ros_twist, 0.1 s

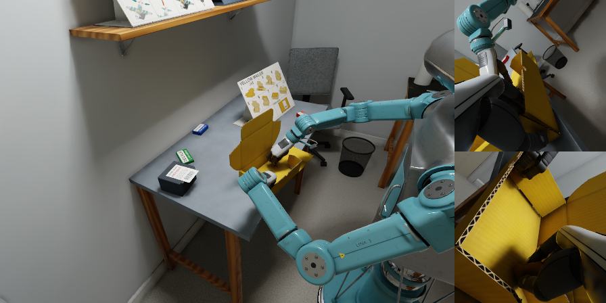R 583 -87 23, 27 -17 -95, 51 86 -1, 0, tips 13 40 123, 19 53 123, 2 50 124. L 529 114 37, 13 -18 -97, 3 98 -18, 24, tips 17 -28 123, 21 -66 124, 4 -69 124. Base. Camera 260 734 734, 47 -65 -60, -83 -55 -5

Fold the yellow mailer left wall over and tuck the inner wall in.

right_twist: {linear: {x: 0.000, y: 0.000, z: 0.000}, angular: {x: 0.00, y: 0.00, z: 0.00}}
right_gripper: {position: 0.000}
right_thumb: {thumb_x: 0.000, thumb_y: 0.000, thumb_z: 0.000}
right_index: {index_x: 0.000, index_y: 0.000, index_z: 0.000}
right_middle: {middle_x: 0.000, middle_y: 0.000, middle_z: 0.000}
left_twist: {linear: {x: -0.002, y: 0.007, z: 0.007}, angular: {x: -0.54, y: 0.02, z: -0.08}}
left_gripper: {position: 0.000}
left_thumb: {thumb_x: -0.003, thumb_y: -0.018, thumb_z: -0.003}
left_index: {index_x: 0.001, index_y: 0.017, index_z: 0.000}
left_middle: {middle_x: 0.000, middle_y: 0.012, middle_z: 0.000}
cmd_vel: {linear: {x: 0.000, y: 0.000}, angular: {z: 0.00}}
